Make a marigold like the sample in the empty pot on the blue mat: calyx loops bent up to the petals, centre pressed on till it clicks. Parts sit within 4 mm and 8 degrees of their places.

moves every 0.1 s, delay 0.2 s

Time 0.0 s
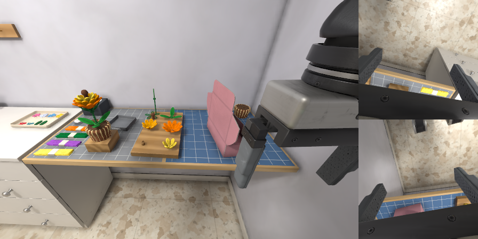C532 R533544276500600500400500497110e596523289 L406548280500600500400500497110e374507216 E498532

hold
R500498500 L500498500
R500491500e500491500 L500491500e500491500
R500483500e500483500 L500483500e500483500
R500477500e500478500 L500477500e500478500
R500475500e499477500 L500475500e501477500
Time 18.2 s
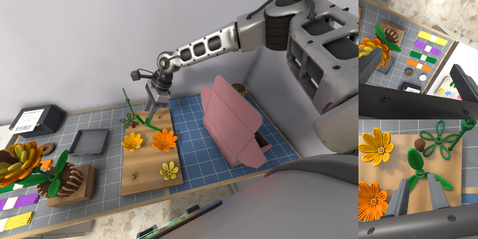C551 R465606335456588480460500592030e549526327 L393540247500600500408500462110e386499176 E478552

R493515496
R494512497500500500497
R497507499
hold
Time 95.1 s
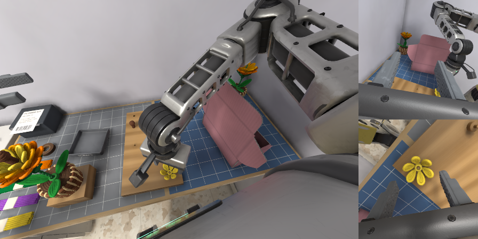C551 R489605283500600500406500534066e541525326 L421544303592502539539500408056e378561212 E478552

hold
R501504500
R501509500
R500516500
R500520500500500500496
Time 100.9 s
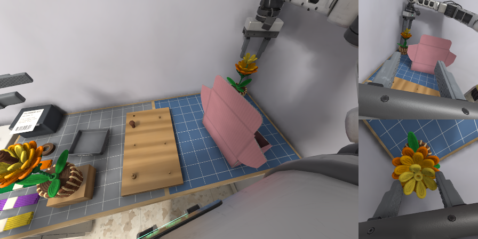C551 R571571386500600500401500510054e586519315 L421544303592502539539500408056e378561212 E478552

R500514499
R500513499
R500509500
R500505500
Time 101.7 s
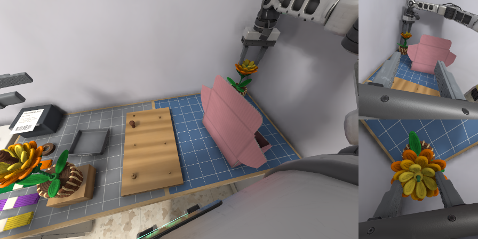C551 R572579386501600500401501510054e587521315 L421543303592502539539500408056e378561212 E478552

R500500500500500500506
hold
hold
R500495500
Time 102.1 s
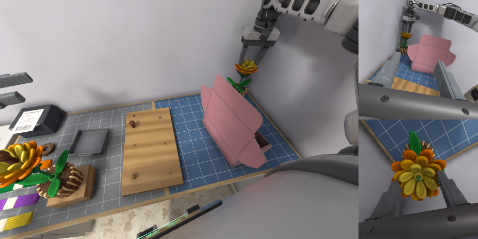C551 R572579386501600500401501510060e587521315 L421543303592502539539500408056e378561212 E478552

R500488500
R494483498500500500496
R484482494
R471487488500499500496
R459493483
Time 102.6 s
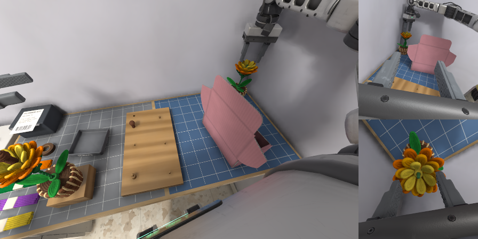C551 R570573385500600500401500510056e587519315 L421543303592502539539500408056e378561212 E478552

R452499480499500500496
R449502479
R449505479500499501496e491495505
R450508479
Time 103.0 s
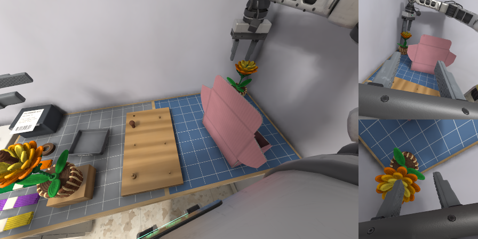C551 R555571379501600500400501509048e587518314 L421543303592502539539500408056e378561212 E478552

R451510479500499500496
R450513480
R451515480499500501496
R452516479500500501500
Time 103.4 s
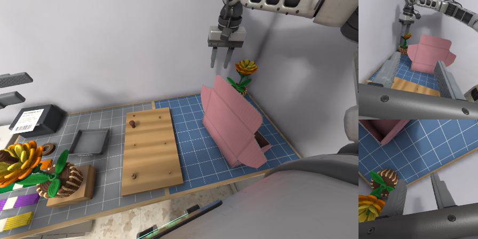C551 R534574370501600500400501508040e583517317 L421543303592502539539500408056e378561212 E478552

R452516478500499500495
R452517479e471501510
R453518479e469501509
R453518478500499501500
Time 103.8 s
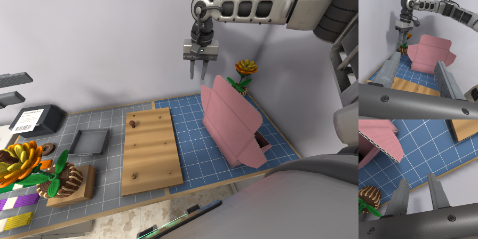C551 R510581359501600500400501507031e569518323 L421543303592502539539500408056e378561212 E478552

R453517478
R453517478
R453517478
R453517479
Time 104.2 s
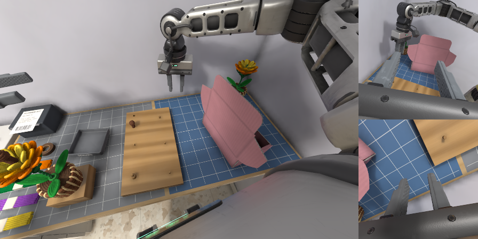C551 R489589350500600500400500507031e554521326 L421543303592502539539500408056e378561212 E478552

R453517479500499500500
R453518478
R453518479e454511492
R455517480500499501500e457509489
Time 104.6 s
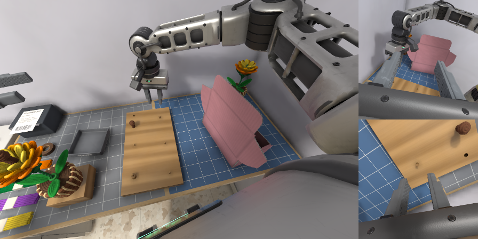C551 R469597341501600500400501506031e535526326 L421543303592502539539500408056e378561212 E478552

R462515483e464510489
R473510488
R485506493
R494503497
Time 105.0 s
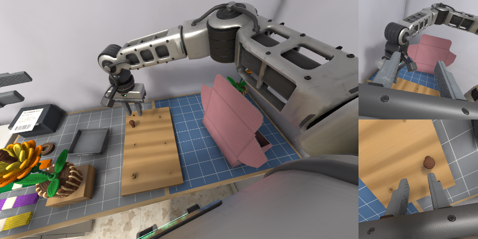C551 R451604333500600499400500505031e519530321 L421543303592502539539500408056e378561212 E478552

hold
hold
R500504500
R500509501
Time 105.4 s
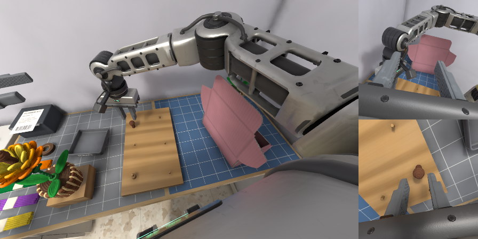C551 R449605331500600500400500505031e517531320 L421543303592502539539500408056e378561212 E478552

R499516501
R499520500500500500494
R500518500
R500513500
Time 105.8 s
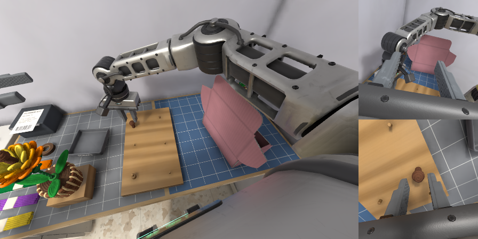C551 R448611332500600500400500505025e516534320 L421543303592502539539500408056e378561212 E478552

hold
R500502500
hold
R500500500500500500475
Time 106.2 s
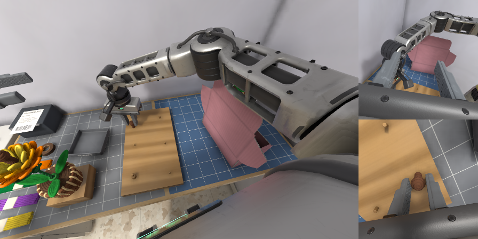C551 R448614331500600500400500505025e516536319 L421543303592502539539500408056e378561212 E478552

hold
hold
hold
R500495500
R500487500
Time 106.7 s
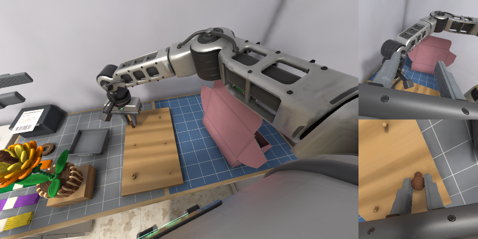C551 R448614332500600500400500505020e516536319 L421543303592502539539500408056e378561212 E478552

R503475502
R508463504
R519461509
R534469514
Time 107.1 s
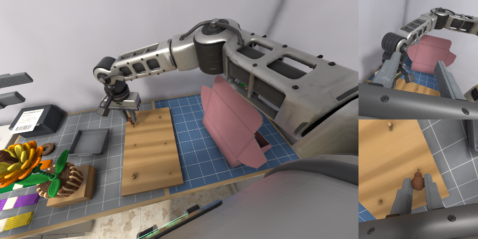C551 R450604332500600500400500505020e519530321 L421543303592502539539500408056e378561212 E478552

R545477519500501500500
R549480521
R549481522
R549482522
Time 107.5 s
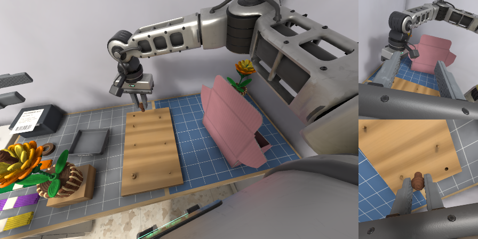C551 R464594339499600500400499506020e531524325 L421543303592502539539500408056e378561212 E478552

R549482521500501499500e542488499
R550483521e542489496
R550484522e541493494
R550485522e539495492
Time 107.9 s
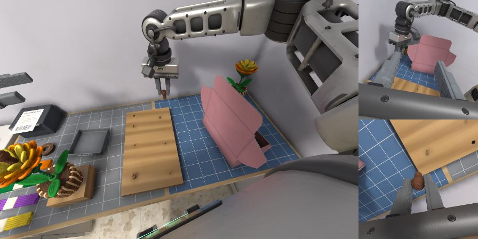C551 R486586348500600500400500507020e551519326 L421543303592502539539500408056e378561212 E478552

R550485522500501500500
R551486521
R551486522
R551487522500501499500
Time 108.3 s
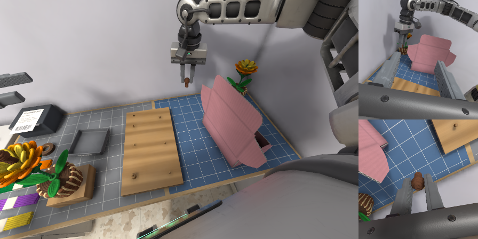C551 R510578358499600500400499507020e573517321 L421543303592502539539500408056e378561212 E478552

R551488522
R551488522
R551489522500501500500e517499491
R551490522e514499492
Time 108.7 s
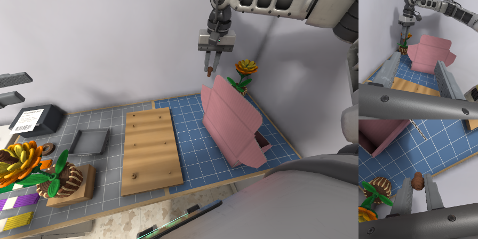C551 R530573367500600500400500508020e581517318 L421543303592502539539500408056e378561212 E478552

R551491522e511499493
R552492522e507500496
R552494522e504500497
R551496521500501499500
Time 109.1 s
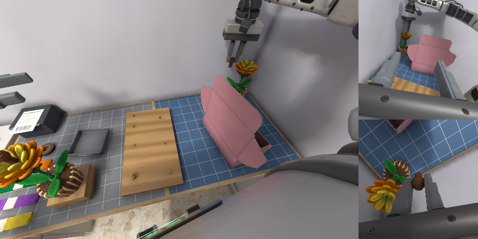C551 R555569377499600500400499509020e588517314 L421544303592502539539500408056e378561212 E478552

R543497518
R530499512
R517500507
hold
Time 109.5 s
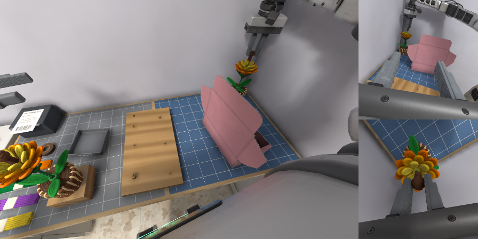C551 R572568384500600500401500510020e588518314 L421544303592502539539500408056e378561212 E478552

hold
hold
hold
R497504500
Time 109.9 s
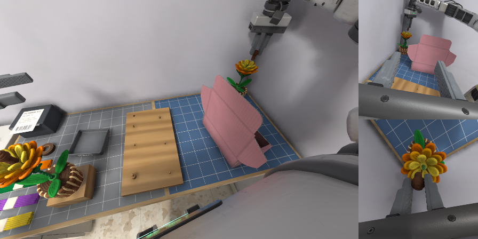C551 R575568385500600500400500510020e587518315 L421544303592502539539500408056e378561212 E478552

R494507501501500501500
R493509501
R494509500500500501500
R496509500
R499508500
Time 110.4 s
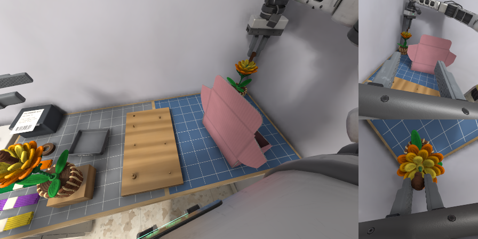C551 R573571386499600501400499510020e587519315 L421544303592502539539500408056e378561212 E478552

R500508500
R501508500
R500507500
R500506500
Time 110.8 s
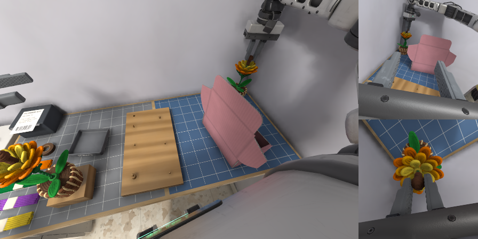C551 R572574386499600500400499510020e587520315 L421544303592502539539500408056e378561212 E478552

R500506500
R501507500
R501509500
R501511500
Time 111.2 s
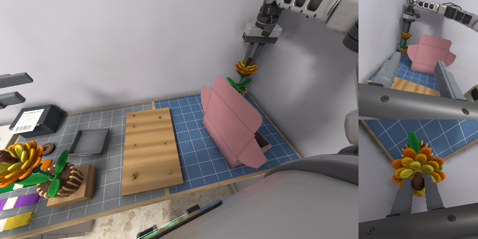C551 R572576386499600501400499510020e588521315 L421544303592502539539500408056e378561212 E478552

hold
hold
R501506499
R501502499
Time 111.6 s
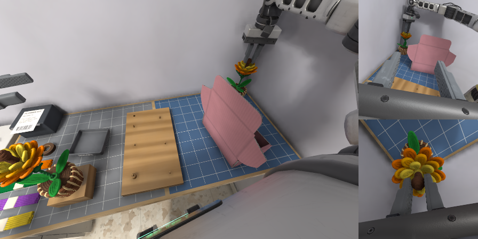C551 R572576386499600501401499510020e588521315 L421544303592502539539500408056e378561212 E478552

R501498500
R500495500
R500494500
hold
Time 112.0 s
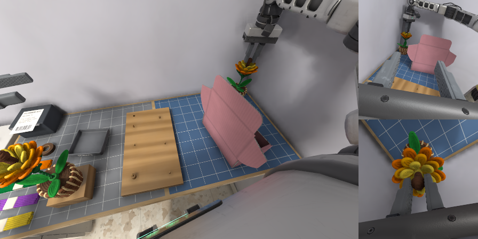C551 R572575385499600500400499510020e588521315 L421544303592502539539500408056e378561212 E478552

hold
hold
R500502500
R500503500
R500504500
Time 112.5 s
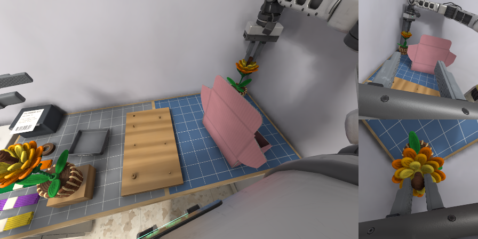C551 R572575386499600500400499510020e588521315 L421543303592502539539500408056e378561212 E478552

R500503499500500500510
R500502499500500500508
hold
hold
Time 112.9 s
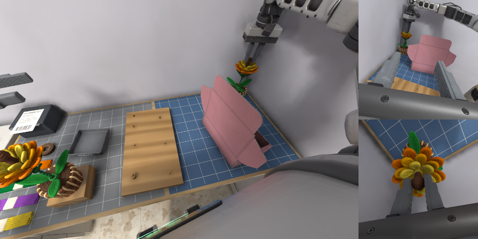C551 R572576385499600500400499510024e588521315 L421544303592502539539500408056e378561212 E478552

R500499500
R500494500
R500488500
R499480500
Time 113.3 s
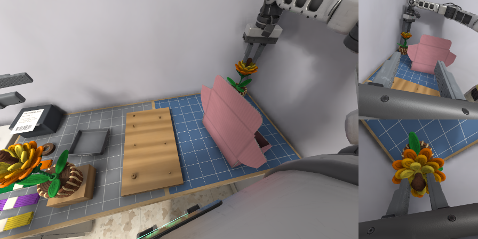C551 R572576385499600500400499510028e588521315 L421544303592502539539500408056e378561212 E478552

R498474499500500500540
R492471494500500500540
R486469490500500500538
R482469487
